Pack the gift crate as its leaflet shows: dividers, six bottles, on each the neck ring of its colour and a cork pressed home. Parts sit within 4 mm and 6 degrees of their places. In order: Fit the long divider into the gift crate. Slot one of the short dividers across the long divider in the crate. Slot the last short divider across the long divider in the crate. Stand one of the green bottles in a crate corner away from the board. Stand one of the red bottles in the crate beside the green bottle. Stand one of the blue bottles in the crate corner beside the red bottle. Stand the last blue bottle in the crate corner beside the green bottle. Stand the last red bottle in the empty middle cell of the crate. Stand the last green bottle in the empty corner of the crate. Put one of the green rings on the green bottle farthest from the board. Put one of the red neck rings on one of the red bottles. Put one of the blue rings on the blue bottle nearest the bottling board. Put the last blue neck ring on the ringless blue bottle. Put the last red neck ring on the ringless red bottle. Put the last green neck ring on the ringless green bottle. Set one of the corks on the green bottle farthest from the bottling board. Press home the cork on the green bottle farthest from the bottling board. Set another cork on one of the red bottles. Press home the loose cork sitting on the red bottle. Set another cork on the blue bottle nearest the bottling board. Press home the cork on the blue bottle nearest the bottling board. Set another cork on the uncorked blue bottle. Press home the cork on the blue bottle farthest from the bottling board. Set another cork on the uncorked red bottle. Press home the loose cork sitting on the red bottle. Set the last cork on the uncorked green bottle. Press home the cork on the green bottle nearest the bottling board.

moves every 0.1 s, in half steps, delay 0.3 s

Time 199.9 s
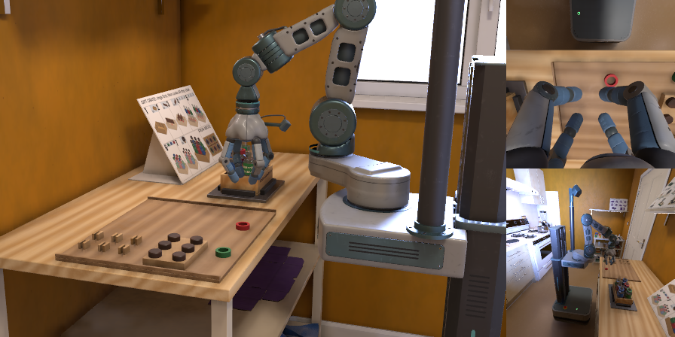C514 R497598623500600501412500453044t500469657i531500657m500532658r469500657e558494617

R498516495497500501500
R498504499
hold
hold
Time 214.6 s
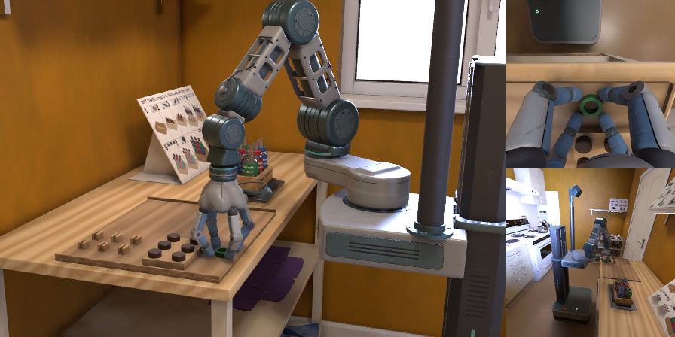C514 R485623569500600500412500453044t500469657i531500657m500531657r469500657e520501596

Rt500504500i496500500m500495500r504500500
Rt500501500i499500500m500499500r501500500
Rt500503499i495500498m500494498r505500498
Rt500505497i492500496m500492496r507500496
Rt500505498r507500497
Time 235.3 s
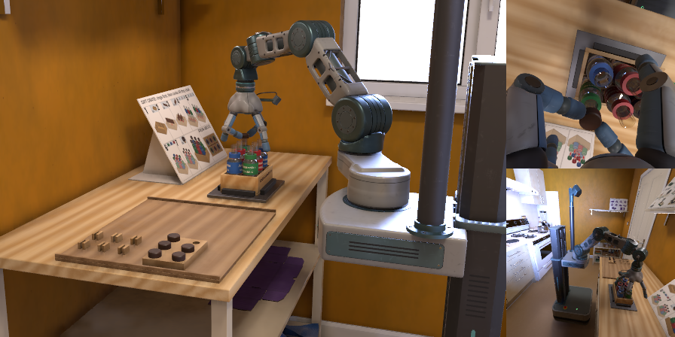C514 R495595718500600500426500432024t500479626i597500656m500521626r403500656e538513662

Rt500497500m500503500
hold
hold
R498492499t500499500i510500495m500501500r490500495
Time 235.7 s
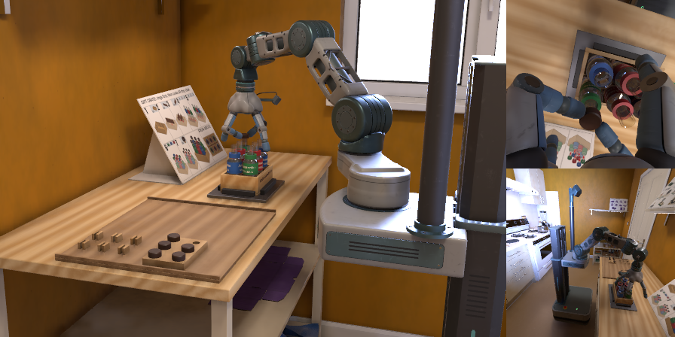C514 R495595718500600500426500432027t500477626i597500656m500523627r403500656e538513662

R498476499i518500490m500501500r485500491
R498468499t500499501i518500489r485500491
R499480502i514500490m500501501r486500490
Ri510500492r487500490
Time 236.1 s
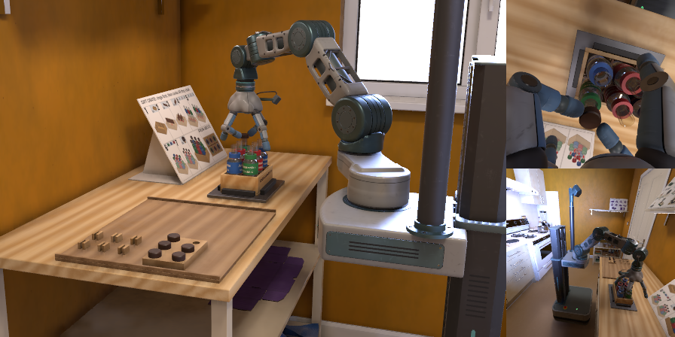C514 R495594718500600500426500432031t500475626i602500653m500525627r398500654e538513662

Ri507500494
Ri505500496r494500495
Rt500505500i503500497m500495500r497500497
hold
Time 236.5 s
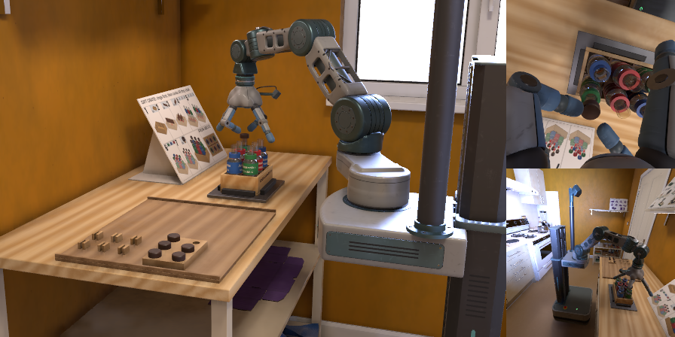C514 R494590718500600500426500432032t500474627i620500642m500525627r380500642e538512662

Rt500505500m500495500
Rt500505500m500495500
Rt500505500m500495500
Rt500502499i499500501m500497498r501500501
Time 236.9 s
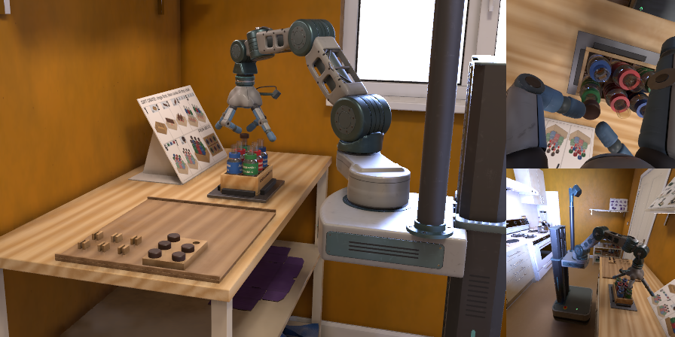C514 R494590718500600500426500432024t500479627i624500638m500522628r376500638e538512662

Rt500501500i499500500m500498500r500500499
Rt500503498i499500501m500496497r502500502
R501502498t500501501i501500499m500499501r499500499
R503506499t500500501
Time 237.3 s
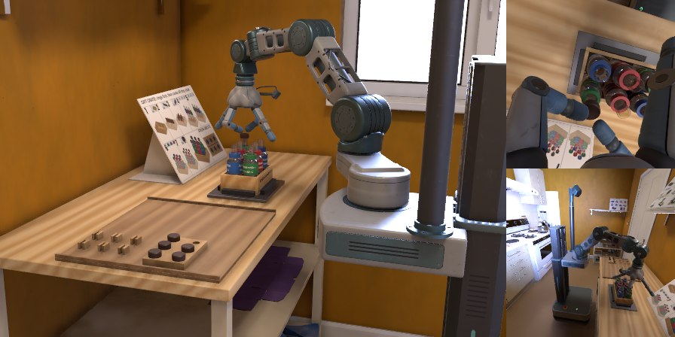C514 R494590718500600500426500432015t500483627i624500638m500517627r376500638e538512662

R502514501r499500499
R500522500
R500526500
R500534500
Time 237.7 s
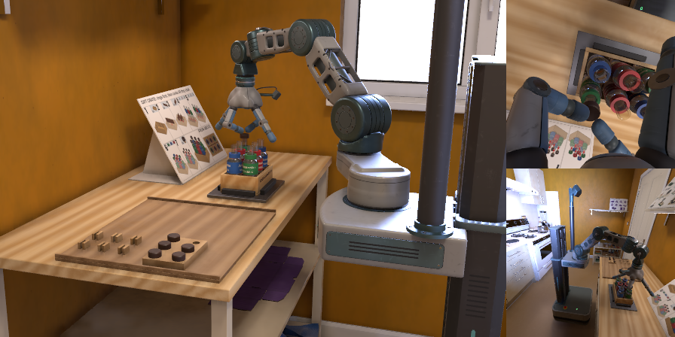C514 R495591718500600500426500432012t500484627i624500638m500515627r376500638e538512662

R500536500m500503504
R500536500t500496506m500504506
Rt500495507m500505507
Rt500497505i498500502m500501504r503500502
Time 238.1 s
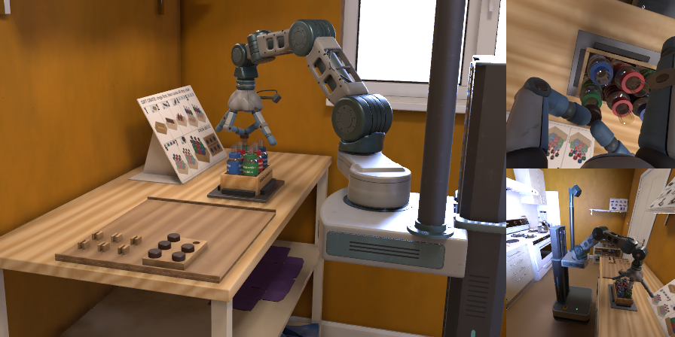C514 R495594718499600501426500432006t500487622i625500638m500513622r376500638e538512662

R499518497t500499503i495500505m500498502r507500506
R499486497t500501502i493500506m500495500
R500468500i493500506r507500505
R500470500t500497504i504500496m500505505r495500496
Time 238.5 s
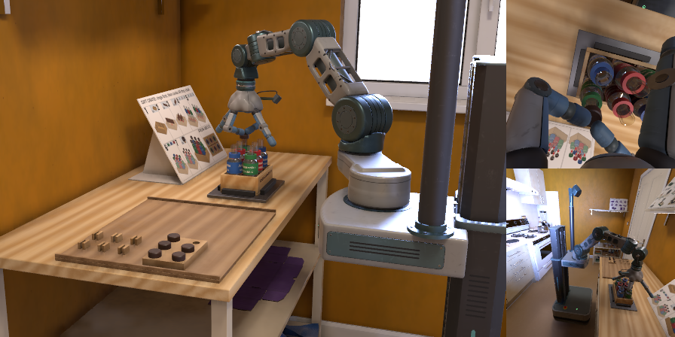C514 R495594718499600501426500432006t500488621i624500639m500513621r377500639e538513662

Rt500496504
Ri506500495m500506505
hold
hold
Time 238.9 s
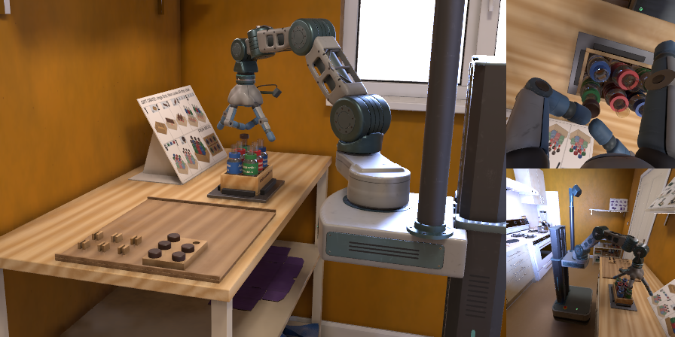C514 R495589718500600500426500432006t500486625i620500642m500512624r380500642e538512661

R500480496t500493500m500508500
R496464487t500487500m500513500
R489464456
R478478424
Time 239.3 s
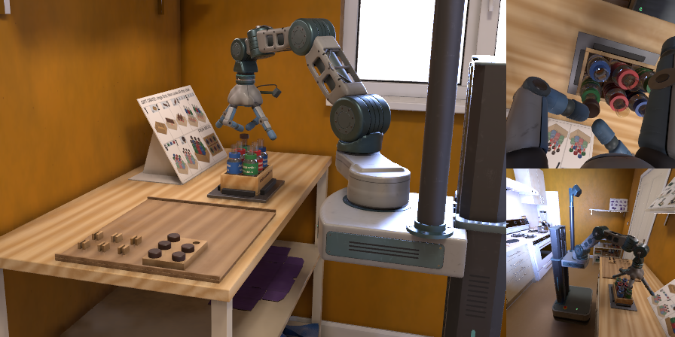C514 R495589718500600500426500432013t500484627i624500638m500516627r376500638e538512661

R473492403500502500500
R471504393
R470512391
R468514390
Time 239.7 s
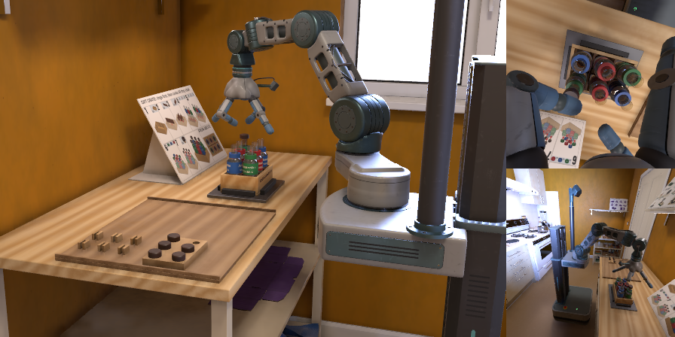C514 R492583706500600500426500432038t500471627i624500638m500528627r376500638e540507655

R468514390
R469514388498500499500
R470516391
R468516390
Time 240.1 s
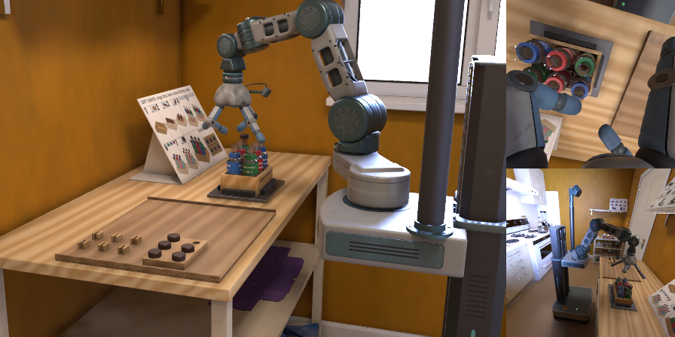C514 R485585683500600501426500433038t500471627i624500638m500529627r376500638e541500643

R468518390e495496470
R470518391e492498471
R472520392497502501500
R468520390
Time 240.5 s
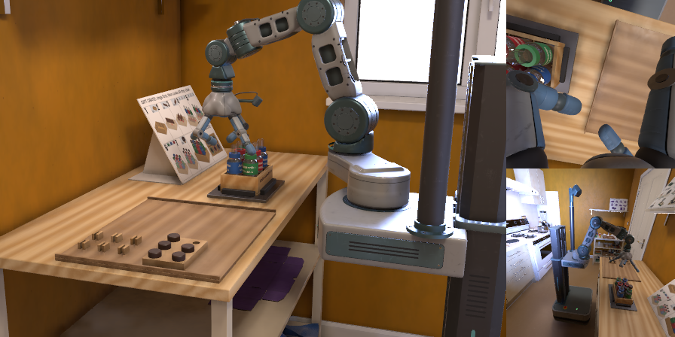C514 R479589660500600501425500433038t500471627i624500638m500529627r376500638e540497633

R468522390
R469522392
R469524392
R469524392
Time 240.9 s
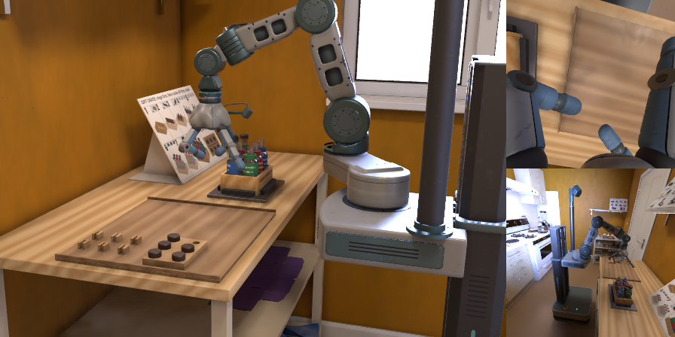C514 R472593637500600500425500434038t500471627i624500638m500529627r376500638e537496627

R470522391498500499500
R470522391
R469524392
R470528395500502500500
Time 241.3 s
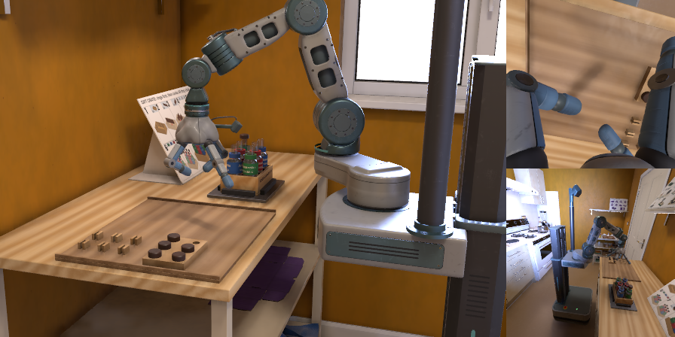C514 R466598614500600500425500434038t500471627i624500638m500529627r376500638e530497619

R474534401
R476538414
R483538440
R489532468
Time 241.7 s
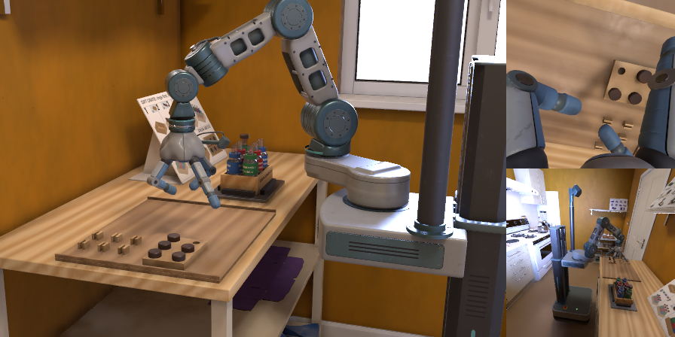C514 R460603591501600500424501435038t500471627i624500638m500529627r376500638e519499609

R496520489
hold
hold
R502500501
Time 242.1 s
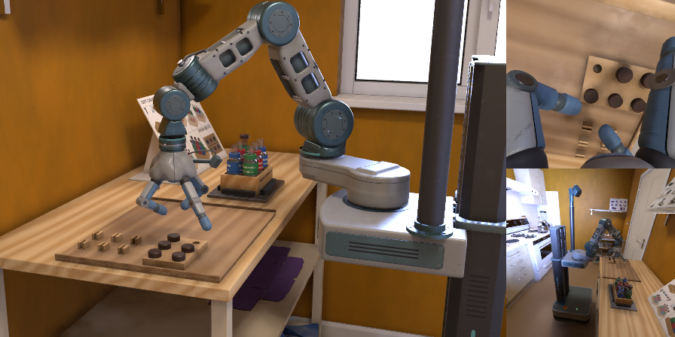C514 R456611580501600500424501435038t500471627i624500638m500529627r376500638e511502601

R502502501
R500516500e496510503
R499534502
R498550504
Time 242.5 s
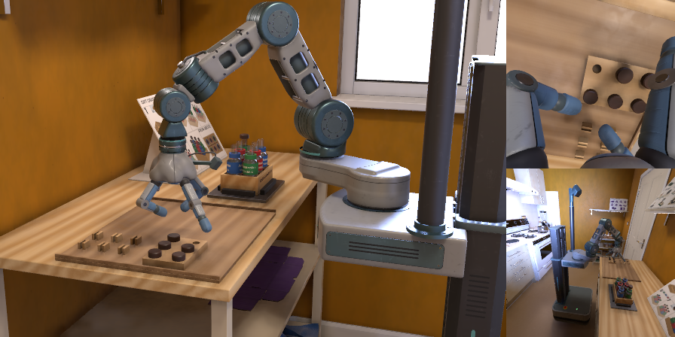C514 R457611580500600500424500435038t500471627i624500638m500529627r376500638e510502601

R499558502
R500550500
R500536500499500502500
R500524500
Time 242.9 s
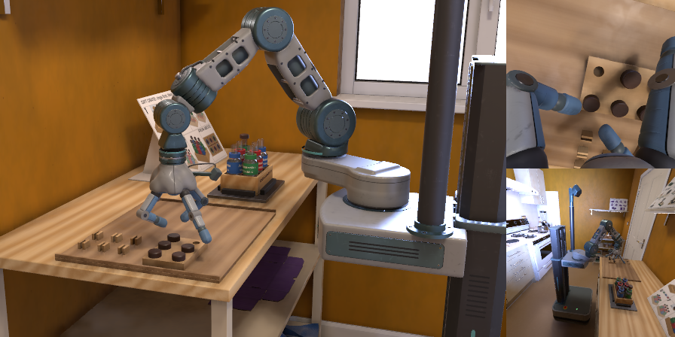C514 R456619580501600500424501435038t500471627i624500638m500529627r376500638e507506600

R500518500
R500510500
hold
hold
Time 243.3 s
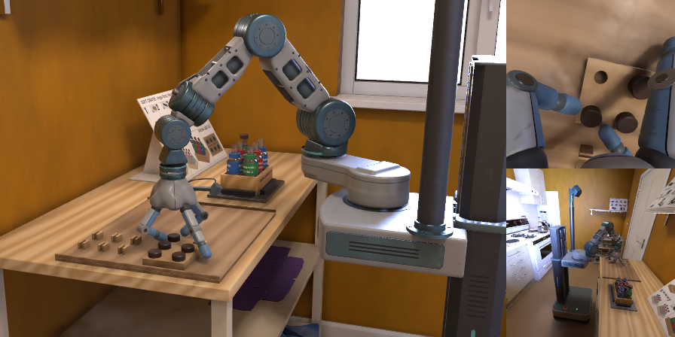C514 R456627580500600500424500435038t500471627i624500638m500529627r376500638e503509599

Rt500505500m500495500
hold
Rt500505500m500495500
Rt500504501m500495501
Rt500504501m500496501
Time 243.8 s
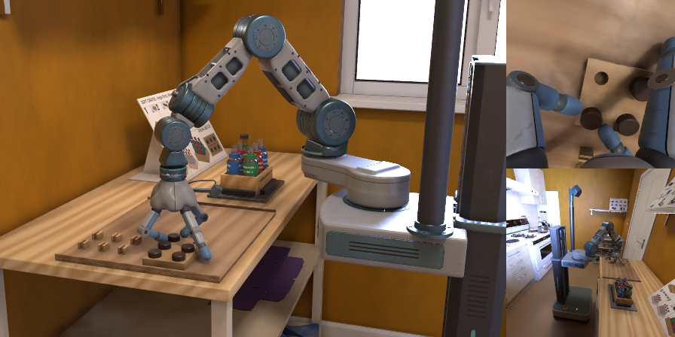C514 R456627580500600500424500435033t500474627i624500638m500526627r376500638e503509598

Rt500499500m500500499
Rt500500498i498500502m500498497r502500502
Rt500502497i494500505m500496495r505500505
Ri493500506m500495496r507500506
